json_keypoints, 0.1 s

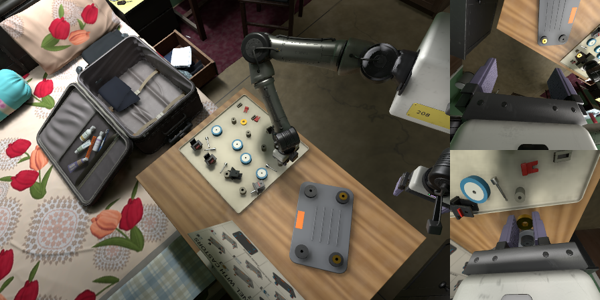R 262 -422 94, 0 0 -100, -95 30 0, 27. L 369 -18 465, 0 0 -100, 0 -100 0, 94. Base. Camera 753 -222 1299, -31 -33 -89, -48 87 -15
{"right": {"points": [261.7, -421.6, 213.8, 284.2, -428.8, 93.8, 239.3, -414.8, 93.8]}, "left": {"points": [368.6, -17.8, 585.4, 368.5, -74.7, 465.4, 368.5, 39.3, 465.5]}, "base": [0.0, 0.0, 0.000]}

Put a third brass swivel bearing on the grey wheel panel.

{"right": {"points": [289.0, -365.2, 212.2, 298.6, -367.6, 92.2, 279.4, -362.0, 92.2]}, "left": {"points": [368.6, -17.6, 585.4, 368.6, -74.6, 465.4, 368.5, 39.4, 465.4]}, "base": [0.0, 0.1, 0.000]}
